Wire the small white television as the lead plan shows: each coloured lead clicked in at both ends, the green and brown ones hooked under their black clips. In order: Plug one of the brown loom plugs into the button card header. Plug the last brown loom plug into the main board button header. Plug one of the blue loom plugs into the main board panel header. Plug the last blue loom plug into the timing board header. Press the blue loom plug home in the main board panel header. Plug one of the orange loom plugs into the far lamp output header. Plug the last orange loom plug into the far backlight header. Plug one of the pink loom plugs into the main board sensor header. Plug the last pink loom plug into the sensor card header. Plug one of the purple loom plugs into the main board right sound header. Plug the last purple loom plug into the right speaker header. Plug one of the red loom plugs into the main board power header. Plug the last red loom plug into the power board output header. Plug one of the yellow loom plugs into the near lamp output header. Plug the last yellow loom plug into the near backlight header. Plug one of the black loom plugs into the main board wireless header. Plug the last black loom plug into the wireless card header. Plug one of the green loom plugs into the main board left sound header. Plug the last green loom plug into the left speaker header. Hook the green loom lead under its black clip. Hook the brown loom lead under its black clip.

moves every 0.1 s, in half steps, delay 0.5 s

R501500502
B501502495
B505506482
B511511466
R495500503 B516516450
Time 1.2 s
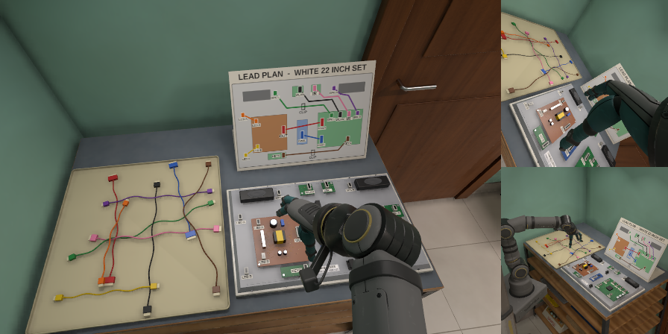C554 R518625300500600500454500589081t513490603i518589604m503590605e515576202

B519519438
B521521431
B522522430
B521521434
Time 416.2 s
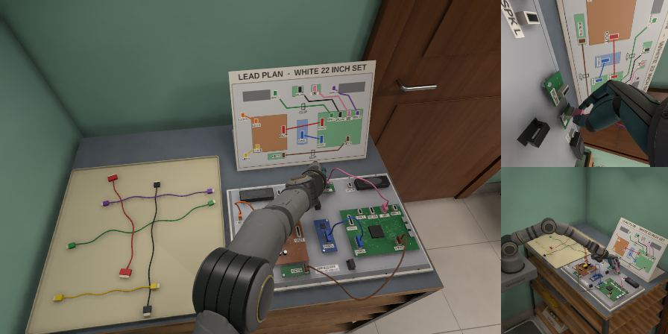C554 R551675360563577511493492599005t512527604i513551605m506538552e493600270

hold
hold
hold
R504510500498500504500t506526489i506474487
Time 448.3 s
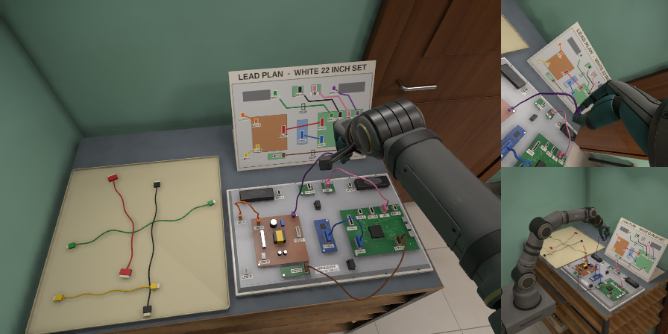C554 R543615337516599502490499600002t513528605i514549606m506537553e556565233

hold
hold
hold
hold
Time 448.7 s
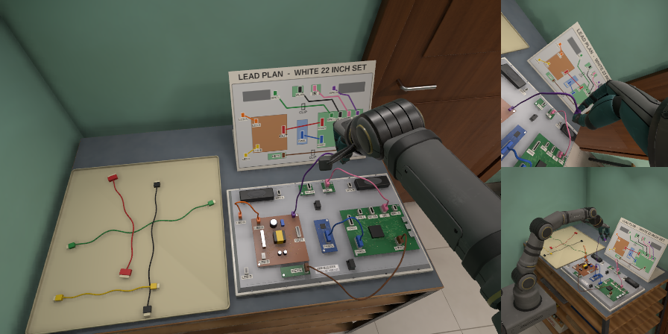C554 R543615337516599502490499600002t513528605i514549606m506537553e557565234

hold
hold
R528522485499500503500
R555544471499500506500
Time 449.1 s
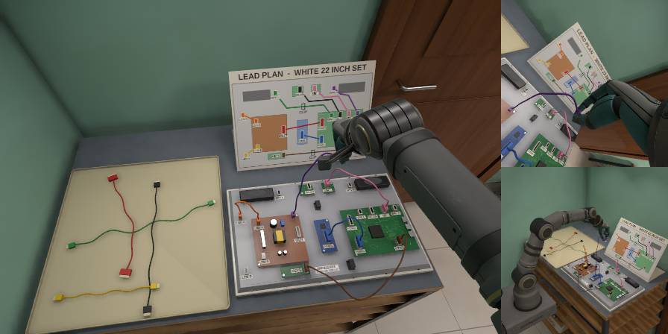C554 R543615337516599502490499600002t513528605i514549606m506537553e558565234

R578562459498500508500
R584568458499500510500
R587572463497500518500
R589574469496500528500t500512496i501488496
R591576477495500538500t500511496i501489496
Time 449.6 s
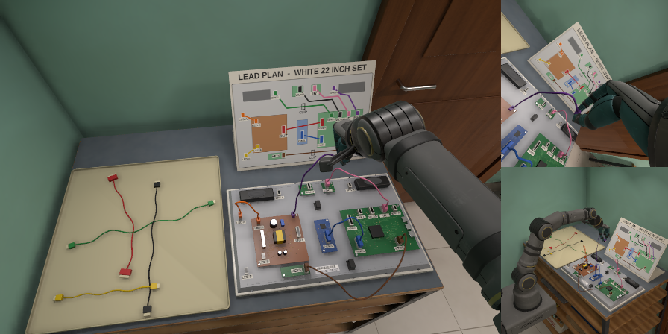C554 R546618335515599502490499600002t513528605i514549606m506537553e559564232

R592576486494500544500
R592578497495500545500
R591578510493500546500
R589578523496500547500
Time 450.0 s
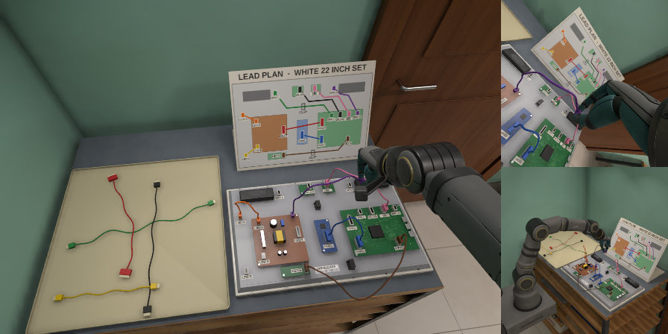C554 R560630329506600501490500599002t513528605i514549605m506537553e563562227

R587578531494500548500
R584578542496500547500
R581578549495500545500
R578576555496500543500t502512497i502488496
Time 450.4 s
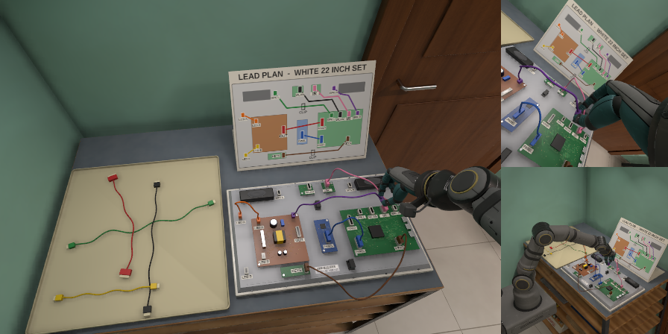C554 R574643327481598498490500600002t512528604i513549606m506537553e575566232

R573576554495502541500t502515495i503486494
R558572544497502533500t502517494i503484493
R540566531497502523500t502519493i503481492
R520552518t503521492i503480491
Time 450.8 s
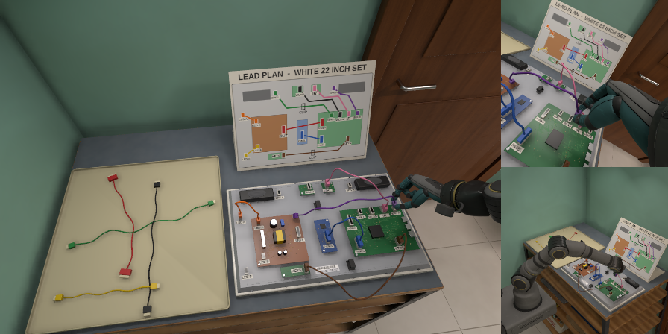C554 R586654332458591495490501599002t512528604i513549606m506537553e588576240

R510540508500500504500t503519493i503482492m500501499
R502524503t503512496i501488496
Rt503511497i502490497
Rt502511497
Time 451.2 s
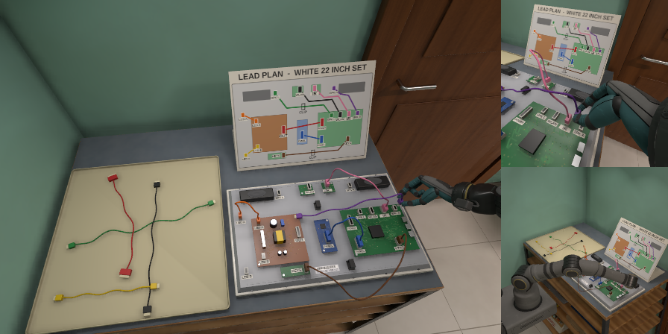C554 R597667340438578493490501599002t512529604i514548605m506537553e600603252

Ri502489496
hold
hold
hold
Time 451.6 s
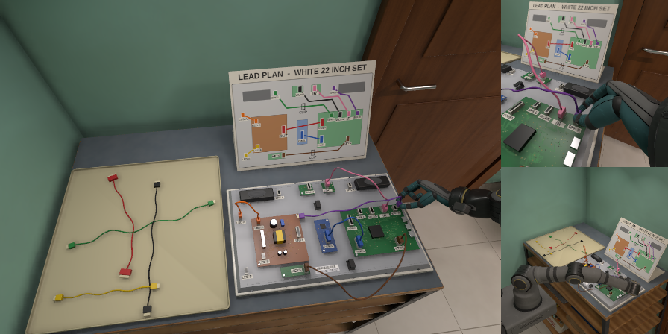C554 R598672341437577493490501599002t513528604i513549606m506538552e601609254

hold
hold
R499502498502502503500
R499504498504504507500
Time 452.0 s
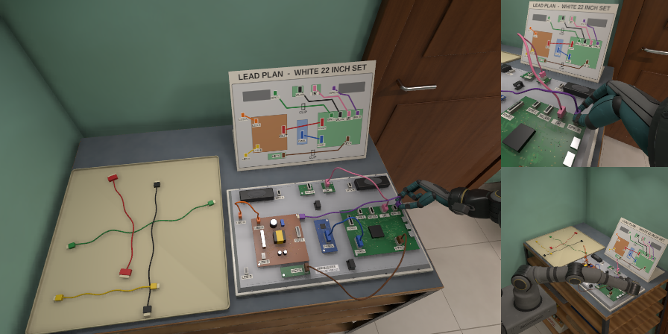C554 R598672341437577493490501599003t513528605i514549606m506538552e601609254

hold
R500502500
R500504500501500502500
R500506500
R500506500
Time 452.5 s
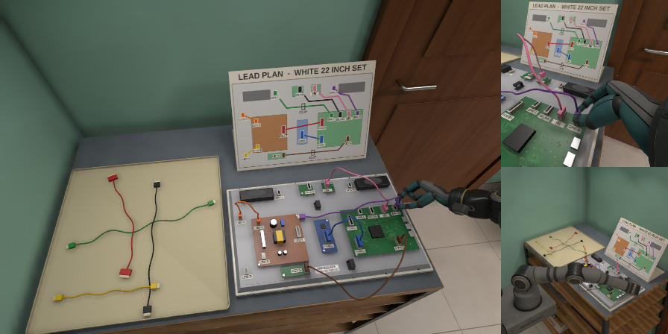C554 R598673341436576494491500600003t513528605i514549606m506538552e602609253

R500506500501498502500
R499506498503498501500
R499506498
Rt501514495i502487495
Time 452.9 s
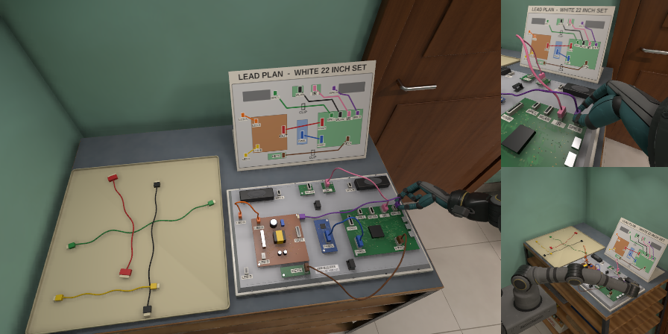C554 R598673341434575495491498600003t513528605i514549606m506538552e602610253

R498504501t501516494i502485494
Rt502518493i503483493
Rt502520492i504481491
Rt502521491i503478490
